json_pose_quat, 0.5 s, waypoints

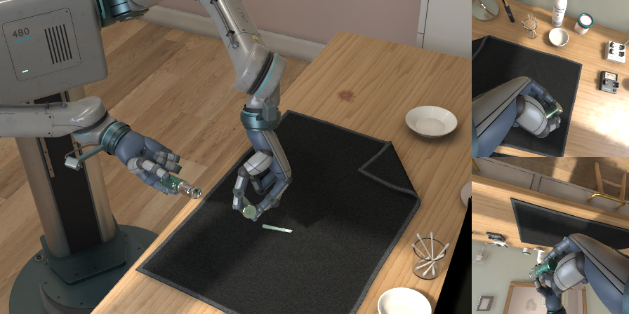R 595 98 138, 93 21 32, 17 52 -84, 16, tips 15 33 122, 24 64 123, 6 64 123, -8 29 64, -17 31 57. L 734 182 151, 20 -74 -65, -28 -67 68, 17, tips 15 -31 122, 24 -63 123, 6 -63 122, -8 -29 65, -17 -31 56. Camera 1524 -170 961, -71 30 -63, 43 90 -5
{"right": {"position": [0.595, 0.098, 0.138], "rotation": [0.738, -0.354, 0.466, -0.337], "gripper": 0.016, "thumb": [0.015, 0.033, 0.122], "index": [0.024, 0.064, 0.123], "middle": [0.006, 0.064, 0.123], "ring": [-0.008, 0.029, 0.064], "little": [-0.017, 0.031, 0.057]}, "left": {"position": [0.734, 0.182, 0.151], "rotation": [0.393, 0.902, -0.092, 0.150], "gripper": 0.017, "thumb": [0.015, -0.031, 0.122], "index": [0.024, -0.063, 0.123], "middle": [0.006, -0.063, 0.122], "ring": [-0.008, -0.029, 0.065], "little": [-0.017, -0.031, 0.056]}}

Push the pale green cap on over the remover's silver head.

{"right": {"gripper": 0.001, "thumb": [0.016, 0.042, 0.119], "index": [0.023, 0.060, 0.122], "middle": [0.006, 0.057, 0.121], "ring": [-0.009, 0.029, 0.064], "little": [-0.017, 0.031, 0.058]}, "left": {"position": [0.734, 0.151, 0.176], "rotation": [0.475, 0.859, 0.034, 0.187], "gripper": 0.002, "thumb": [0.018, -0.052, 0.113], "index": [0.022, -0.052, 0.120], "middle": [0.006, -0.054, 0.118], "ring": [-0.008, -0.029, 0.063], "little": [-0.016, -0.031, 0.058]}}
